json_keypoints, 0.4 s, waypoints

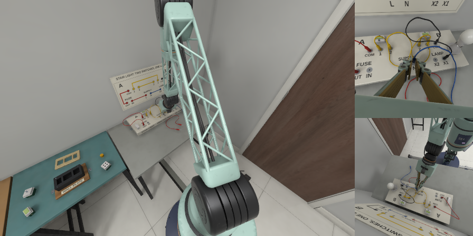R 781 -305 899, 59 -17 -79, -29 -96 0, 11. Base. Camera 42 157 1631, 55 -47 -69, -65 -76 0
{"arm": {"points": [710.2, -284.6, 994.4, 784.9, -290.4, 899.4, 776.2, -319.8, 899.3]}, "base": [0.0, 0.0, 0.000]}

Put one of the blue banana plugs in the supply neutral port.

{"arm": {"points": [709.2, -284.3, 981.9, 784.2, -295.8, 888.5, 778.5, -314.9, 888.4]}, "base": [0.0, -0.1, 0.000]}
